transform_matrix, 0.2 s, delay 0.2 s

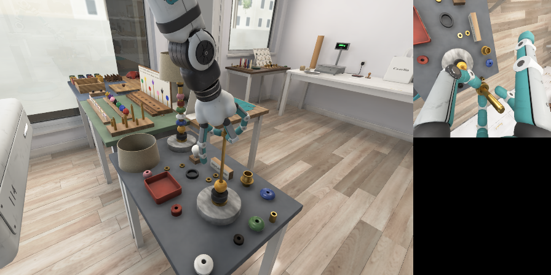R 570 61 277, 47 6 -88, 38 -91 15, 29, tips 0 -16 131, 98 -32 141, 20 28 141, -9 14 131, -88 -29 146. Base. Camera 241 -292 528, 53 71 -48, 81 -58 4
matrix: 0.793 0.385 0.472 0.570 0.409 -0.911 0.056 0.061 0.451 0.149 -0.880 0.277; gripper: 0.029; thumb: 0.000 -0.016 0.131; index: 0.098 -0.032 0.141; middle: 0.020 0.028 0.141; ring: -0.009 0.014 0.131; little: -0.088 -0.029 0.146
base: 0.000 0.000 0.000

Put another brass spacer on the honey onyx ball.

matrix: 0.730 0.364 0.579 0.572 0.402 -0.913 0.067 0.061 0.554 0.184 -0.812 0.242; gripper: 0.014; thumb: 0.000 -0.013 0.129; index: 0.100 -0.033 0.140; ring: -0.006 0.011 0.129
